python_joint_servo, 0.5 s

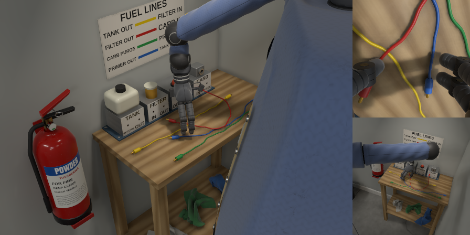R joints 81 80 -112 91 -64 8 -21, 532 -699 34, -11 16 -98, -52 83 20, 79, tips 0 -51 176, 15 50 178, -15 50 178. Torso joints 890. Base. Camera 64 424 919, 34 -75 -57, -92 -39 -4
arm.servo_j([1.413, 1.388, -1.951, 1.591, -1.113, 0.136, -0.369])
arm.gripper.move(0.079)
arm.move_thumb(0.000, -0.051, 0.176)
arm.move_index(0.015, 0.050, 0.178)
arm.move_middle(-0.015, 0.050, 0.178)
torso.move(0.890)
base.move(0.000, 0.000, 0.000)

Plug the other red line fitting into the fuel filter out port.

arm.servo_j([1.429, 1.396, -1.937, 1.600, -1.150, 0.140, -0.360])
arm.gripper.move(0.080)
arm.move_thumb(0.000, -0.052, 0.177)
arm.move_middle(-0.015, 0.049, 0.178)
